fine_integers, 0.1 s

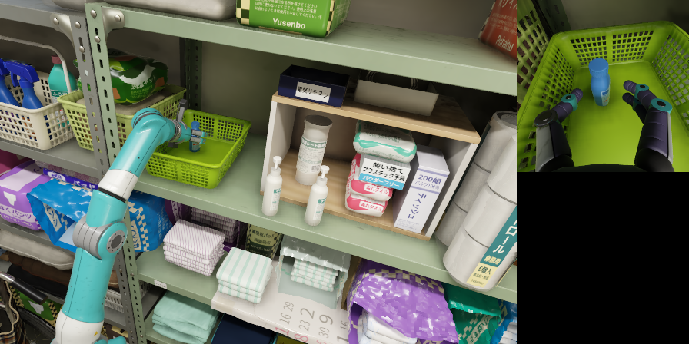R 393 -377 1455, 64 -62 -45, -71 -71 -2, 53, tips 0 -34 122, 10 33 123, -10 33 123. Camera -474 -115 1890, 74 -43 -52, -45 -89 10
39259,-37691,145499,22030,-9310,13663,5329,0,-3433,12199,967,3336,12310,-967,3336,12303

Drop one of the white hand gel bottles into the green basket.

35674,-36006,147743,22096,-9156,13714,5337,0,-3397,12197,967,3300,12304,-967,3315,12305
